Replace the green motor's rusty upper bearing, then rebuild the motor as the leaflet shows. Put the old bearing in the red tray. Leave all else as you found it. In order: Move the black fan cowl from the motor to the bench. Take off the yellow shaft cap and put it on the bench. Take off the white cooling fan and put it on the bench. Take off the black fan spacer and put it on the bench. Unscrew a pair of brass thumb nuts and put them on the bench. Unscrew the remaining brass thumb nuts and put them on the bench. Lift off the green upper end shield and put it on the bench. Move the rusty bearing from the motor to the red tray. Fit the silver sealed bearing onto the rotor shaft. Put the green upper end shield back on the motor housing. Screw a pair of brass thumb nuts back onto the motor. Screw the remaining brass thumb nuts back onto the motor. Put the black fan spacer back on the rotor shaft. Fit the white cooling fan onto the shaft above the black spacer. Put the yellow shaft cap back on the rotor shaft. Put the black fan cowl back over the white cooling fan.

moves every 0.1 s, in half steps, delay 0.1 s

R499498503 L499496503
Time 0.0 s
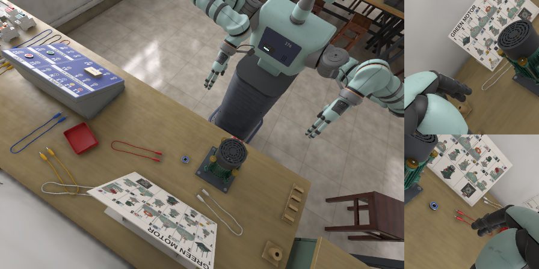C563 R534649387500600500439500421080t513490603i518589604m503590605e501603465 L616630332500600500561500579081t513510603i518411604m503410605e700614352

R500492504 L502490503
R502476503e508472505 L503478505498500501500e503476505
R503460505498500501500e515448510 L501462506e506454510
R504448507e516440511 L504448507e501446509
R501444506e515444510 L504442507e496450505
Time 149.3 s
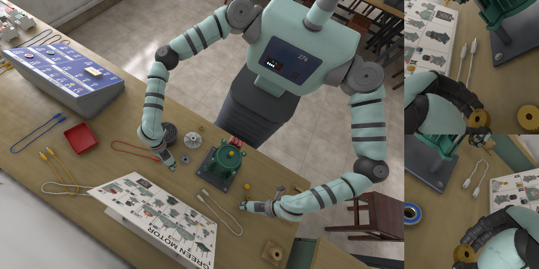C563 R493707313500600501562500421018t512524604i520555605m505555605e485636397 L578710271500600500600500496019t513476604i521445605m506445605e660634296

R501530502498516501500 L501516502t502493498i499505499
R501522502 L501512502
R502516503500502500500 L501510502
R502508503
R501500502
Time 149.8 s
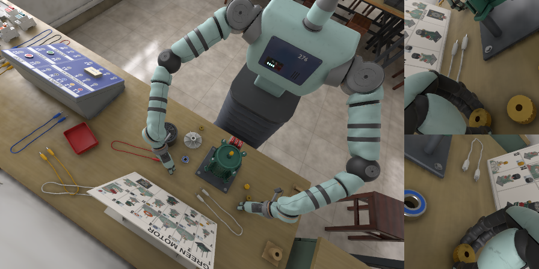C563 R493715313500600500550500414018t512524604i520555605m505555605e487641398 L578715271500600499600500493019t514476604i520445605m505445605e658638298

hold
hold
Rt500503500i500498500m500498500 Lt501496499i499502499m500502499
Rt500501500i500499500m500499500 Lt500501500i500501500m500501500
Rt500499500i500501500m500501500 Li500499500m500499500
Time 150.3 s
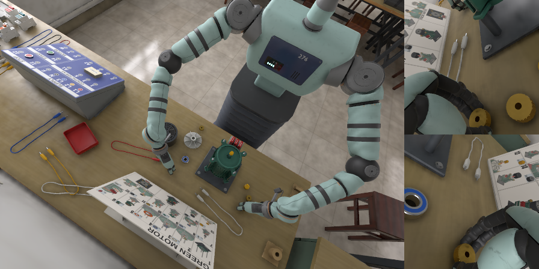C563 R493716313500600500550500414019t512523604i520555605m505555605e488641398 L578716271500600499600500493019t514476604i520445605m505445604e658638298

R501496502t500499500i500502500m500502500 Lt500501500i500498500m500498500
R501484502t500498500i500503500m500503500 L501490502t500502500i500497500m500497500
R501468502500498500500t500497500i500503500m500503500 L501480502t500503500i500497500m500497500
R502446503500488500500t500492500i500508500m500508500 L501468502t500508500i500491500m500491500
R507428503500476500500t501487500i500513500m500513500 L500460504500498500500t499513500i500487500m500486500
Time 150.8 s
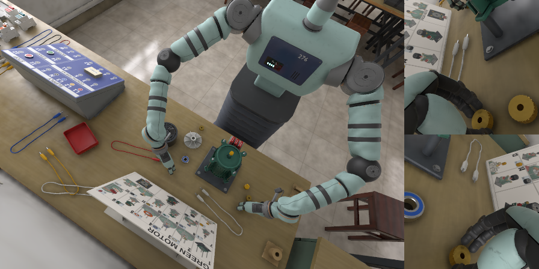C563 R492713313500600500551500414024t512521604i520558605m505558605e486639398 L578714271500600499600500493025t514479604i520442605m506442605e659637298

R508416502500468500500t501483500i500516500m500516500 L500450504500494500500t499517500i500484500m500483501
R512412504500464500500i500512500m500512500e484458489 L499440505500492500500e513456483
R520410506500462500500e486456488 L495432508501490502500m500494500e511448484
R526414508502462499500e490460487 L495426510501490502500e511450487
R532416511502464499500 L492424514500490500500
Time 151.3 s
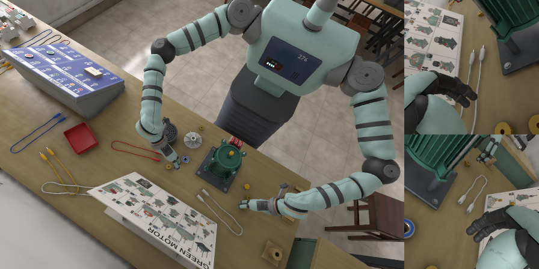C563 R495691314499600500574501432060t513503604i520576605m505576605e481629398 L578700271500600499600500499061t513497604i520424606m506424606e663626294

R543420514501464497500 L488428519502490499500
R554428516501462497500 L483430522502490499500
R564440520502462499500 L480434529500490500500
R573454524502464499500 L475440536500490500500
R579464527502464499500 L469446542500490500500
